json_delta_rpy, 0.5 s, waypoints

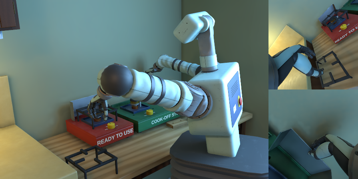R 601 -619 183, 18 -6 -98, 92 -36 19, 0, tips 13 35 104, 20 45 105, 6 44 105. L 441 221 263, 0 0 -100, -99 17 0, 50, tips 13 -8 104, 20 -71 105, 6 -71 106. Base. Camera -240 1209 724, 44 -85 -28, -89 -45 -4

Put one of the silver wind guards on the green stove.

{"right": {"position": {"x": 0.3, "y": 0.1, "z": 26.6}, "grip": 0.08, "thumb": {"thumb_x": 0.2, "thumb_y": -5.3, "thumb_z": -0.6}, "index": {"index_x": -0.3, "index_y": 6.2, "index_z": -0.6}, "middle": {"middle_x": -0.4, "middle_y": 6.2, "middle_z": -0.5}}, "left": {"position": {"x": -0.2, "y": -0.2, "z": 0.2}, "rotation": {"roll": -0.1, "pitch": 0.0, "yaw": 0.0}, "thumb": {"thumb_x": 0.0, "thumb_y": -0.1, "thumb_z": 0.0}, "index": {"index_x": 0.0, "index_y": -0.1, "index_z": 0.0}, "middle": {"middle_x": 0.0, "middle_y": 0.2, "middle_z": 0.0}}, "base": {"forward": -0.1, "left": -0.1, "turn_left": 0.0}}
